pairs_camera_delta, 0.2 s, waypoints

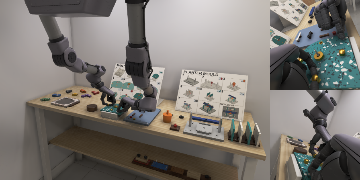R -97 125 1175, -61 64 46, -45 -76 46, 0, tips 13 44 121, 21 50 125, 5 44 66, -12 42 59, -27 39 54. L -175 108 1277, -2 99 15, -100 -1 -8, 1, tips 14 -34 107, 22 -56 108, 5 -45 63, -12 -43 57, -28 -40 51. Base. Camera 511, 2 -96 -28

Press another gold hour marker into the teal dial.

R: position x=-1 y=+2 z=+0 rotation rx=-0.1 ry=+0.1 rz=-0.1 thumb thumb_x=+1 thumb_y=+9 thumb_z=-4 index index_x=-1 index_y=-11 index_z=-7 middle middle_x=+0 middle_y=+0 middle_z=-2 ring ring_x=+0 ring_y=+1 ring_z=-1 little little_x=+0 little_y=+1 little_z=-2 | L: position x=-2 y=+5 z=-1 rotation rx=-0.2 ry=-0.1 rz=+0.3 grip=-1 thumb thumb_x=+3 thumb_y=-10 thumb_z=-3 index index_x=-1 index_y=+9 index_z=-3 middle middle_x=+0 middle_y=-1 middle_z=-1 ring ring_x=+0 ring_y=+0 ring_z=-1 little little_x=+0 little_y=+0 little_z=+0 | base forward=+0 left=+0 turn_left=+0.0
